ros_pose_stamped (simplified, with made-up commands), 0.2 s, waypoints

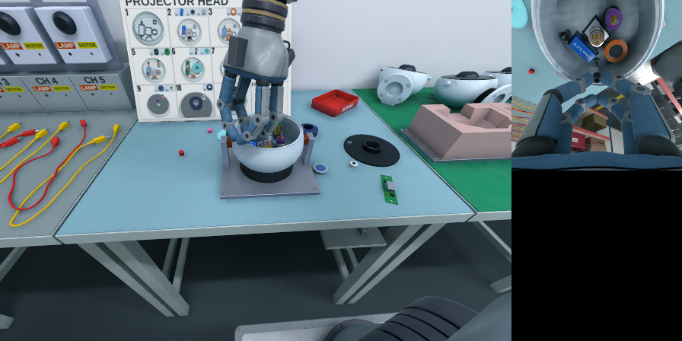R 618 182 878, -20 19 -96, -69 -72 0, 7, tips 18 -11 147, 18 12 147, -18 7 145, -18 -7 145. Base. Head -4 43. Camera 317 184 1071, 73 -5 -68, -7 -100 0
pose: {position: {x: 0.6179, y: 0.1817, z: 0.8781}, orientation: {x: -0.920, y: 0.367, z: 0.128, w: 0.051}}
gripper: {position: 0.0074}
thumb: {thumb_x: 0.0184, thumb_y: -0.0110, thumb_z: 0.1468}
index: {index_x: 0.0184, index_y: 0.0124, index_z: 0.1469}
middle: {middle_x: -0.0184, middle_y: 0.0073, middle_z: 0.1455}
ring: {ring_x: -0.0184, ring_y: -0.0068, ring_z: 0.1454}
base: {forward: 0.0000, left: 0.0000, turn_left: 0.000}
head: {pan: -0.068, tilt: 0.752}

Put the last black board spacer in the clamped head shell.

pose: {position: {x: 0.6176, y: 0.1821, z: 0.8623}, orientation: {x: -0.920, y: 0.367, z: 0.128, w: 0.052}}
gripper: {position: 0.0000}
thumb: {thumb_x: 0.0184, thumb_y: -0.0070, thumb_z: 0.1455}
index: {index_x: 0.0184, index_y: 0.0064, index_z: 0.1441}
middle: {middle_x: -0.0184, middle_y: 0.0057, middle_z: 0.1449}
ring: {ring_x: -0.0184, ring_y: -0.0050, ring_z: 0.1449}
head: {pan: -0.070, tilt: 0.752}
